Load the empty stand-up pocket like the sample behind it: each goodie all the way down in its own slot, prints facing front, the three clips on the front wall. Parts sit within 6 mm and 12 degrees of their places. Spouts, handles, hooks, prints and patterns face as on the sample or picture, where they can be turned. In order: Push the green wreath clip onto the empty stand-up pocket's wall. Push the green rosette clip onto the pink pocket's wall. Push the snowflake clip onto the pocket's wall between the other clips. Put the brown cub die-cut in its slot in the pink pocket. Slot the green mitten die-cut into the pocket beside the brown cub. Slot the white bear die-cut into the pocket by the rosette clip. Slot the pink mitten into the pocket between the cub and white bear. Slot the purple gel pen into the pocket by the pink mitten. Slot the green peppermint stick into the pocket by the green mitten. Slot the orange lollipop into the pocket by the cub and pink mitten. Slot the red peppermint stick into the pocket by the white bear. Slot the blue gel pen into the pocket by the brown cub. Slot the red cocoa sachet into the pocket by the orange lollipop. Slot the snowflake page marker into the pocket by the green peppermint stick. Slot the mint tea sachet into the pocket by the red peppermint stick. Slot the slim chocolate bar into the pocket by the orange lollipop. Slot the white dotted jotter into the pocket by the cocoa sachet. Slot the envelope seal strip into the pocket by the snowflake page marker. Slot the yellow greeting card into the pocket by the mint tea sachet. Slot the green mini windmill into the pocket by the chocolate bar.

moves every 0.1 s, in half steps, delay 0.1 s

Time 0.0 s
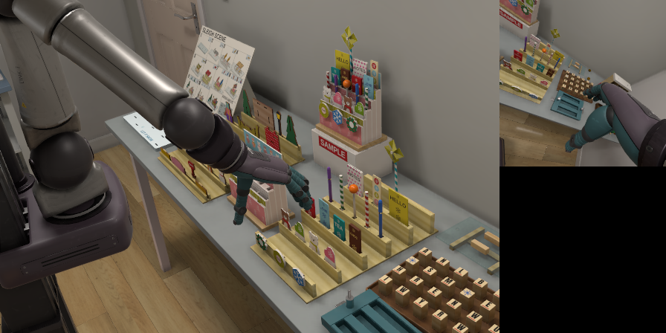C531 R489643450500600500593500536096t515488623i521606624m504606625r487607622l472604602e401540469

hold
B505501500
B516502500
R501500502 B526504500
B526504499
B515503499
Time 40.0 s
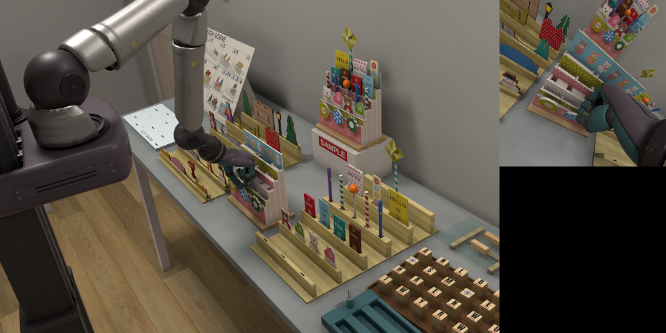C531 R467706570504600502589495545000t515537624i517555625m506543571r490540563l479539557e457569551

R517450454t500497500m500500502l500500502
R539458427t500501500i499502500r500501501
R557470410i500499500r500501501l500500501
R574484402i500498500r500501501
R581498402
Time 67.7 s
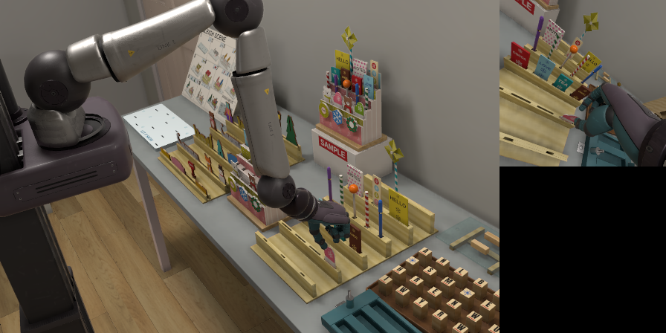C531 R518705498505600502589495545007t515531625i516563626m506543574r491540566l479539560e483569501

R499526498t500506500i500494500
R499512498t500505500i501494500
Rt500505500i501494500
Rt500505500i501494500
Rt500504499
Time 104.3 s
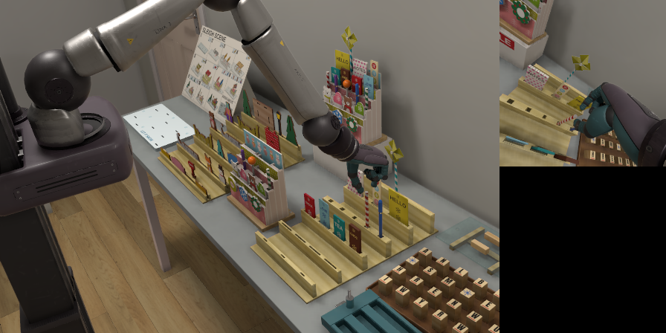C531 R544688526504600502589495545012t515528624i515566625m506544574r490540566l478539560e477560514

hold
hold
R498514497
R499528496t500505500i501496500
R498534497
R499526498i500496500
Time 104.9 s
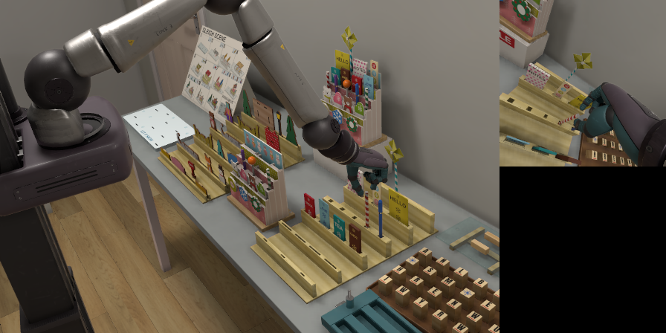C531 R544691526504600502589495545009t515530624i515564625m506544574r490540566l478539560e478562515

Rt500504500i500496500
R499504498t499504500i500496500
Rt499504500i500496500
Rt500504500i501496500
Rt500504500i500496500
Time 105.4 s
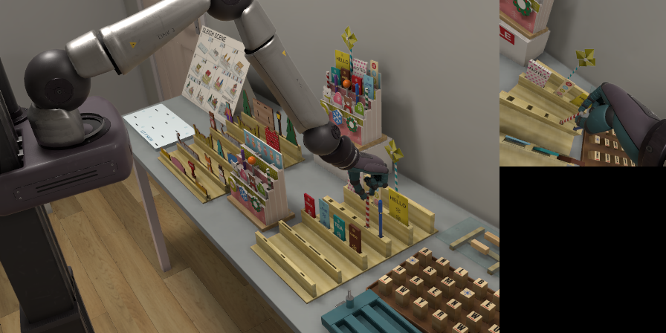C531 R544694526504600502589495545000t515536624i516558625m506544574r490540566l478539560e478565515

R498498497t500501500i500499500
R498488497t501504498i501495498m500500499r500500499l501501499
R498474497t501505498m500500497r500500497l501500497e494482502
R499452498t501507498i501494498l501500497
R495434504502500499500m500500497r500500497l500500497
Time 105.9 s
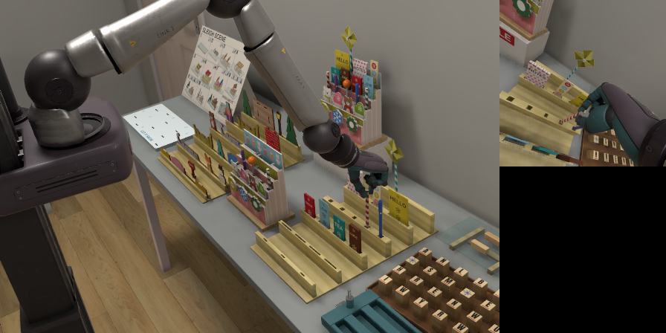C531 R544691525504600502589495545000t515537624i516556625m506544572r490540564l479539558e478564515

R480418520503500498500m500500497r500500497l500500498
R462410539504500495500m500500497l500501498
R443406560504500495500
R430406569502500493500m500500497r500501498l500501498
R420410572504500495500
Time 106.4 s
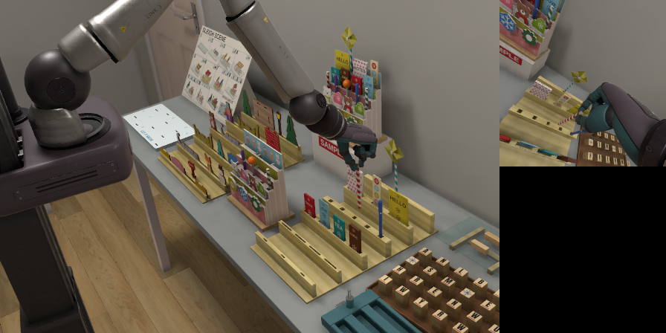C531 R538674532507600504589492544000t515538624i516557625m506544568r490540561l479540555e471550519

R415412571504500495500
R410418570504500495500
R407422569e395434551
R401428572502500496500
R398434571
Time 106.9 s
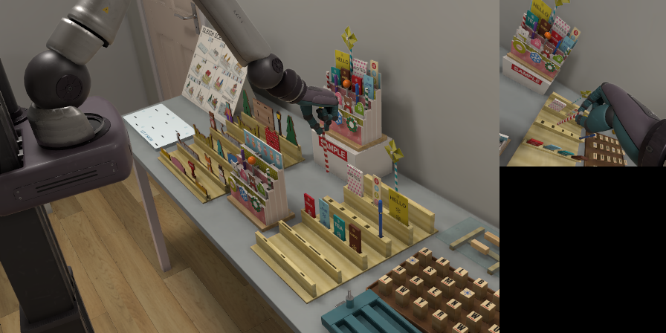C531 R520656548511599506589487544000t515538624i516557625m507544566r490541559l478540553e451533531

R394442572
R392450573
R389462576
R388472577500500503500
R387486580498500504500
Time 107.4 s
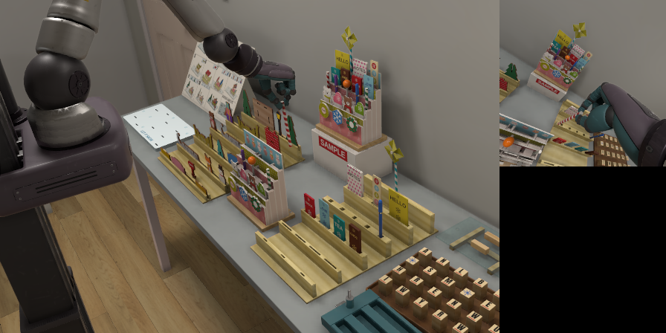C531 R498645564512599507589486544000t515538624i516557625m507544566r490541559l478540553e426523539

R388498581498500504500
R392516583496500505500
R397532585496500505500
R407548582496500505500
R418562576496498505500
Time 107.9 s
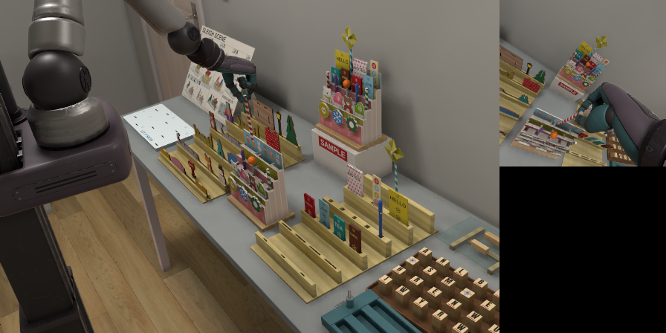C531 R475648582509599505589490544000t515538624i516557625m507544566r490541559l478540553e402525549

R438568561498500507500
R457568543
R477556523498500504500
R489540509
R496522501
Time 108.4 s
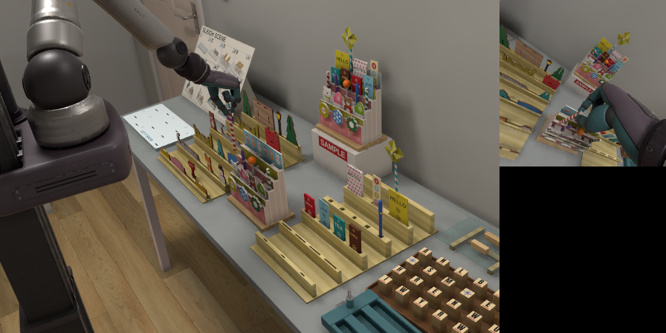C531 R464661593505600502589494544000t515538624i516557625m507544566r490541559l478540553e391538559

hold
hold
hold
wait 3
R500496497
hold
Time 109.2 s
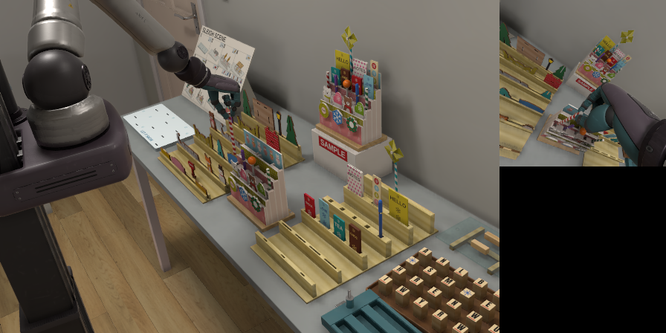C531 R464663593505600502589495545000t515538624i516557625m507544566r490541559l478540553e391540561

hold
hold
R498504494
R496512495502500499500
R496524495
R502532499
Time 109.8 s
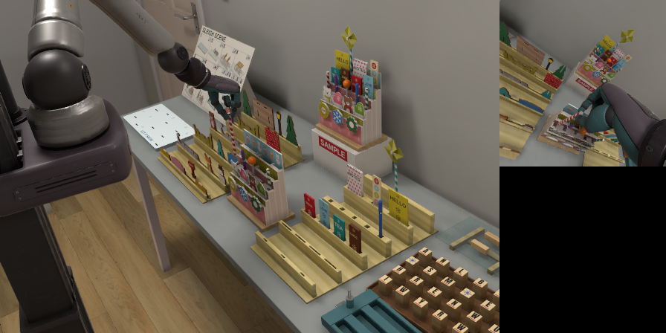C531 R464664593505600503589494545000t515538624i516557625m507544566r490541559l478540553e391540561

R506534501
R508532504
R506528501
R502522499
R500514497
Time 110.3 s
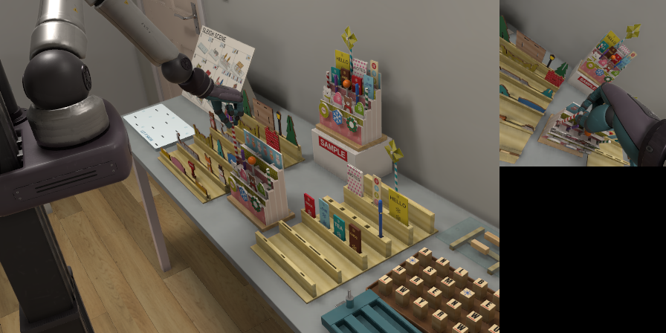C531 R465671593505600503589494545000t515538624i516557625m507544566r490541559l478540553e393546565

R499506498
hold
hold
hold
R498526497e491530515
R496554495e495556526
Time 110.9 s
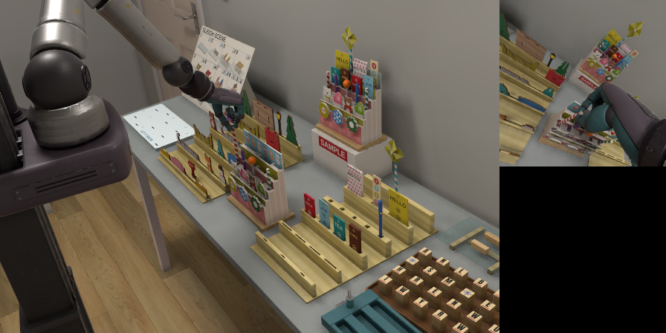C531 R465673594506600503589494545000t515538624i516557625m507544566r490541559l478540553e393548566

R495580496
R496582495
R498564497
R499542496
R498520497
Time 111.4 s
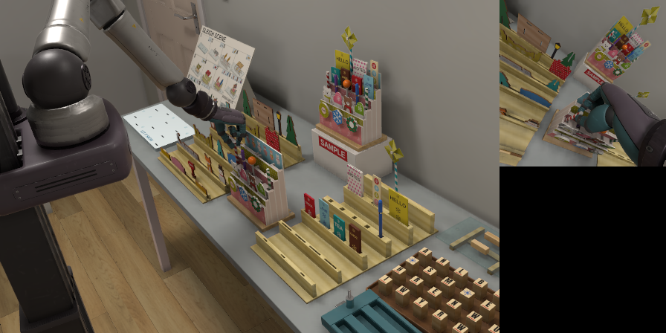C531 R464687593505600503589494545000t515538624i516557625m507544566r490541559l478540553e393561571

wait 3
Rt500503499i501497499
R498498497t500501500i500499500
R498496497t500498500i500502500
R496492495t500496500i499504500
R496482495t500492500i499507500m500500502r500500502l500500501
